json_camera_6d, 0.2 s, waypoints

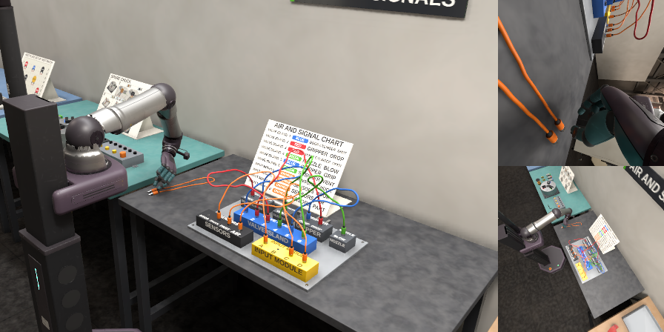R -372 79 1996, -59 80 -9, 57 34 -75, 13, tips 15 27 124, 15 67 126, 6 44 74, -10 40 66, -21 39 60. Base. Camera 1726, 2 -92 -40
{"arm": {"position": [-0.372, 0.079, 1.996], "rotation": [0.571, 0.492, 0.658, 0.572, 0.336, -0.748], "gripper": 0.013, "thumb": [0.015, 0.027, 0.124], "index": [0.015, 0.067, 0.126], "middle": [0.006, 0.044, 0.074], "ring": [-0.010, 0.040, 0.066], "little": [-0.021, 0.039, 0.060]}, "base": [0.000, 0.000, 0.000]}

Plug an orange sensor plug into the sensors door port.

{"arm": {"position": [-0.373, 0.091, 2.005], "rotation": [0.529, 0.549, 0.648, 0.567, 0.339, -0.750], "gripper": 0.013, "thumb": [0.015, 0.027, 0.124], "index": [0.015, 0.066, 0.125], "middle": [0.006, 0.044, 0.074], "ring": [-0.010, 0.040, 0.066], "little": [-0.021, 0.039, 0.060]}, "base": [0.000, 0.000, 0.000]}
